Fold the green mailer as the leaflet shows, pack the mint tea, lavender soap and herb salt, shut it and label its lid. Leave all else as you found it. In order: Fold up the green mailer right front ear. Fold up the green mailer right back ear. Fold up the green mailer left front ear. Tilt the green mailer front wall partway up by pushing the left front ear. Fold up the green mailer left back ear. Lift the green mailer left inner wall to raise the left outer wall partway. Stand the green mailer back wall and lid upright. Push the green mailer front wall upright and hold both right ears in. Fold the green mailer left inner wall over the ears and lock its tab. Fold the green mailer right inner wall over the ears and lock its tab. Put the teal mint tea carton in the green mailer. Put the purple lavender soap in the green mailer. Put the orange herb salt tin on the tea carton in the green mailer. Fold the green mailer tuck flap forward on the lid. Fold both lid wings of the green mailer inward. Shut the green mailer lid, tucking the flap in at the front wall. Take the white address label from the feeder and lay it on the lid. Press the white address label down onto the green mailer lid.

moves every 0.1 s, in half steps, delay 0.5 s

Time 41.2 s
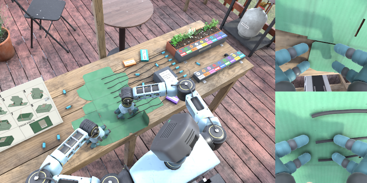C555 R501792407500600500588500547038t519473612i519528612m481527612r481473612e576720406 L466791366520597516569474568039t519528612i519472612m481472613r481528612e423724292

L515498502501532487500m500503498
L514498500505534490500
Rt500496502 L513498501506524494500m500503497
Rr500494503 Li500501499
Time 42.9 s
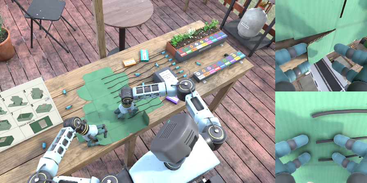C555 R501792407500600500588500547039t519472612i519528612m481528612r481472612e576720406 L469786365560580500571447546040t519528612i519472612m481473611r481528612e423727292

L518466503531492497500m500499500
L528454515528480496500i500500501
L542452526517472494500e495482477
Ri500502501 L556456536506470491500
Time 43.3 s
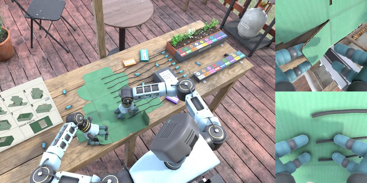C555 R501792407500600500588500547039t519472612i519528612m481528612r481472612e576720406 L471785363560579485580444523038t519528612i519473611m481473612r481528612e425728298

L566470541501470490500
L573488544501472494500i500501499
L573504544501476497500
L568518540
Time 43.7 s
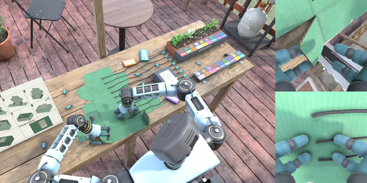C555 R501792407500600500588500547039t519472612i519528612m481528612r481472612e576720406 L475781363561579496579440515039t519528612i519473611m481472612r481528612e423727292

L559540534502496499500i500501499
L552578526
L535572518
L504494507503498501500
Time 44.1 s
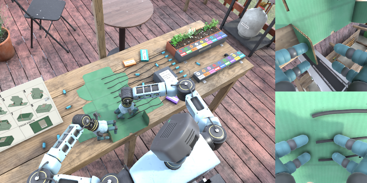C555 R501792407500600500588500547039t519472612i519528612m481528612r481472612e576720406 L485775370564576509572436527040t519528612i519472613m481472612r481528612e424726294

L480420487504500502500i500499501e483458477
L477398463501506502500
L485414439497514499500i500498502
L494430414492524498500i500499501
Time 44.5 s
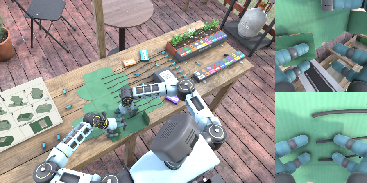C555 R501792407500600500588500547039t519472612i519528612m481528612r481472612e576720406 L496781376564576513570436531038t519528612i519473611m481472612r481528612e426730302

L502454402491526496500
L518498404
L528532421
L523534450
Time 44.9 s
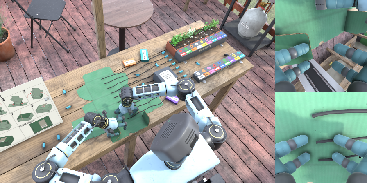C555 R501792407500600500588500547039t519472612i519528612m481528612r481472612e576720406 L495775375563576514571436529038t519528612i519473611m481472612r481528612e425727300

L512518478497502499500
hold
hold
hold
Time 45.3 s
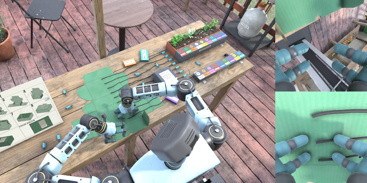C555 R501792407500600500588500547039t519472612i519528612m481528612r481472612e576720406 L496767359565576504574436523039t519528612i519472612m481472612r481528612e423723291

L498532501
L496558505498500501500
L489556516500502500500
L484528531
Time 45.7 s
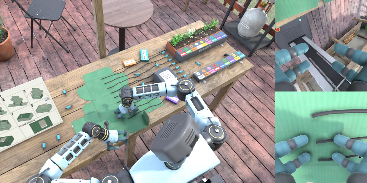C555 R501792407500600500588500547039t519472612i519528612m481528612r481472612e576720406 L498771353565576502574436522039t519528612i519472612m481472612r481528612e423724287

Rt500497501 L481488541496496500500
L481460545487490499500
Rr500494503 L478448552482488497500
L473448562481488496500
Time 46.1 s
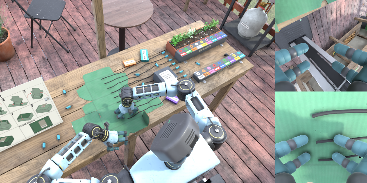C555 R501792407500600500588500547039t519472612i519528612m481528612r481472612e576720406 L498775353565576502574436523039t519528612i519472612m481472612r481528612e423726288

L466456573480486494500e508488559
L461464581478486495500
L458474588478486495500i500498500
L457490590479486492500
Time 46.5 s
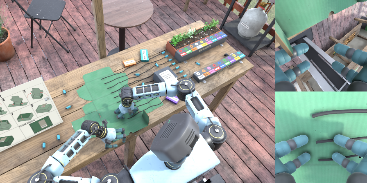C555 R501792407500600500588500547039t519472612i519528612m481528612r481472612e576720406 L495776359566575500573437526039t519528612i519473612m481472612r481528612e423727292

Rr500494502 L456518591479486492500
L459534585481486493500i500496501
L476492553487492494500
L490442518i500493503
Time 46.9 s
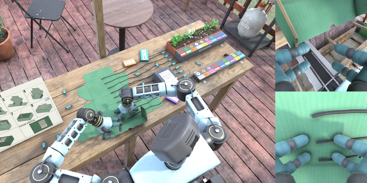C555 R501792407500600500588500547040t519472612i519528612m481528612r481472612e576720406 L490768370568573496568439540037t519528612i519474611m481472612r481528612e425725301

L463438516510500508500i500494503
L425476531523500521500i500497501
L396514544534498531500i500499500
Rr500495502 L389532548537500536500i500501499
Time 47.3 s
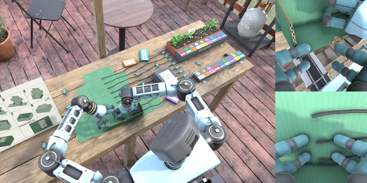C555 R501792407500600500588500547040t519472612i519528612m481528612r481472612e576720406 L482768385571570493562442553036t519528612i519476610m481472612r481528612e429726315

L386538548538500538500e495490492
L389544548536502539500e498494497
Rt500498500 L398560548527510542500e509498518
L411578551514520548500e527500551
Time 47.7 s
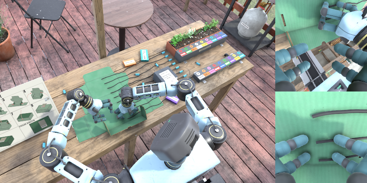C555 R501792407500600500588500547040t519472612i519528612m481528612r481472612e576720406 L476761390569572496563443552040t519528612i519471613m481472612r481528612e430723317

L428596550498530553500
Ri500501501 L443598548489534554500
L465572531488524541500
L483536515
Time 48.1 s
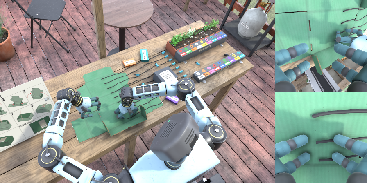C555 R501792407500600500588500547040t519472612i519528612m481528612r481472612e576720406 L456767399553584513575447540039t519528612i519472612m481472612r481528612e429721316

hold
hold
hold
L501502502500502500500
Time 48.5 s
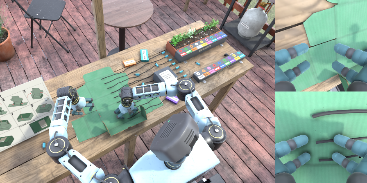C555 R501792407500600500588500547039t519472612i519528612m481528612r481472612e576720406 L441782407530595509592469526039t519528612i519472612m481472612r481528612e436722327

hold
R504518500 L503512501499502503500
R504522500m500503502 L505532504499502510500
L513538509497502514500
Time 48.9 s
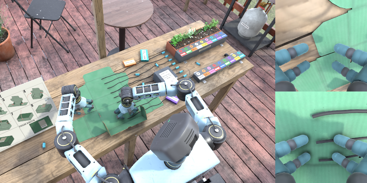C555 R501792407500600500588500547039t519472612i519528612m481528612r481472612e576720406 L439787409520598505595479522039t519528612i519472612m481472612r481528612e440723332

L525524517496500512500
L527504516500500500500
Rm500503503 L515492509510500478500
L504486502523500462500i500499501
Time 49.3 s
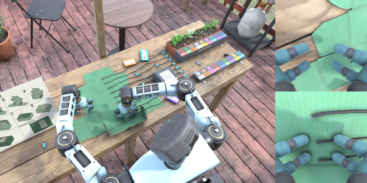C555 R501792407500600500588500547039t519472612i519528612m481528612r481472612e576720406 L439788409520598504596479521039t519528612i519472612m481472612r481528612e441723332

L503480501541500456500
L505480504550496464500
L506482506548490475500i500502498
L509488506535482485500
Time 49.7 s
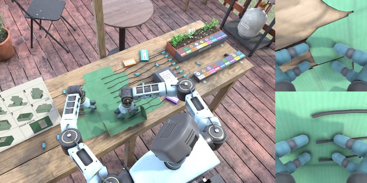C555 R501792407500600500588500547039t519472612i519528612m481528612r481472612e576720406 L442792411514599503597485521039t519528612i519473612m481473612r481528612e444724335

L510492508522476491500i500503497
L511496510514470492500i500503497
L509498511506466491500i500503497
L509498511504472491500
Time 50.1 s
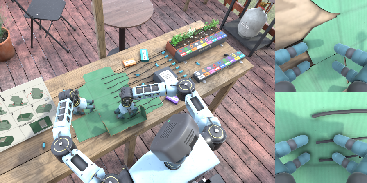C555 R501792407500600500588500547039t519472612i519528612m481528612r481472612e576720406 L442789412536591522591461516042t519528612i519470614m481472612r481528612e436727325

L507498507500484493500i500502498
Rt500497501
L508502505499498498500
Lm500501500
